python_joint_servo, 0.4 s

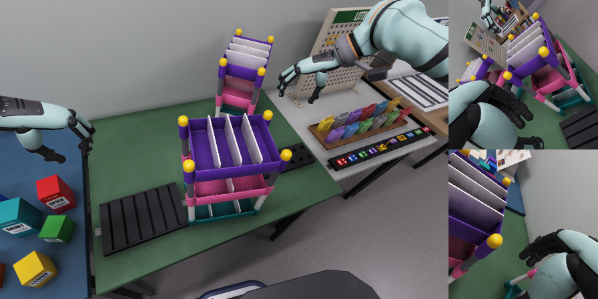R joints 70 56 -51 96 115 -76 10, 514 -122 1130, 1 3 -100, 46 89 3, 59, tips 13 4 105, 18 76 105, 3 76 105. L joints 26 65 7 108 137 -115 6, 402 338 1139, 0 0 -100, -42 91 0, 21, tips 13 -22 104, 18 -56 105, 3 -56 105. Torso joints 338. Base. Camera 154 175 1437, 58 -22 -79, -22 -97 11
right.servo_j([1.228, 0.985, -0.893, 1.673, 2.003, -1.320, 0.168])
right.gripper.move(0.059)
right.move_thumb(0.013, 0.004, 0.105)
right.move_index(0.018, 0.076, 0.105)
right.move_middle(0.003, 0.076, 0.105)
left.servo_j([0.448, 1.139, 0.116, 1.886, 2.386, -2.009, 0.097])
left.gripper.move(0.021)
left.move_thumb(0.013, -0.022, 0.104)
left.move_index(0.018, -0.056, 0.105)
left.move_middle(0.003, -0.056, 0.105)
torso.move(0.338)
base.move(0.000, 0.000, 0.000)

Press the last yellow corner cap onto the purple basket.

right.servo_j([1.144, 1.138, -0.851, 1.634, 2.015, -1.303, 0.133])
right.gripper.move(0.060)
right.move_thumb(0.013, 0.003, 0.105)
right.move_index(0.018, 0.077, 0.106)
left.servo_j([0.448, 1.138, 0.115, 1.884, 2.385, -2.009, 0.096])
left.move_thumb(0.012, -0.022, 0.104)
